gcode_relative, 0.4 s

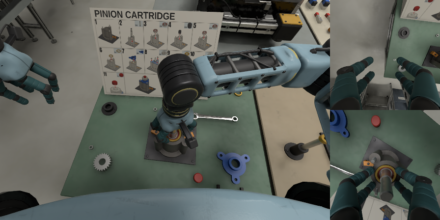R 296 -30 112, 0 0 -100, -37 93 0, 42, tips 19 -29 131, 19 29 131, -19 29 131, -19 -29 131. L 361 308 217, -1 0 -100, 0 -100 0, 48, tips 19 32 131, 19 -32 131, -19 -32 131, -19 32 131. Base. Camera 119 0 545, 49 -2 -87, -3 -100 0

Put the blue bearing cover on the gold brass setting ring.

T1 G91 G1 X0.1 Y-0.3 Z46.0 A0.0 B0.0 C0.0 S42.3
T2 G91 G1 X0.0 Y0.0 Z0.0 A0.0 B0.0 C0.0 S48.8
